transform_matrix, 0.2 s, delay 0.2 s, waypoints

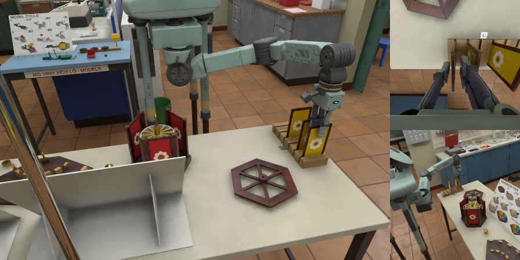R 694 371 140, 0 1 -100, -100 4 0, 22. Base. Camera 1348 -186 644, -82 18 -54, 23 97 -3
matrix: -0.043 -0.999 -0.001 0.694 -0.999 0.043 0.005 0.371 -0.005 0.001 -1.000 0.140; gripper: 0.022
base: 0.000 0.000 0.000

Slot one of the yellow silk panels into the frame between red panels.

matrix: -0.043 -0.999 0.000 0.694 -0.999 0.043 -0.002 0.371 0.002 0.000 -1.000 0.135; gripper: 0.000
base: -0.001 0.000 0.000
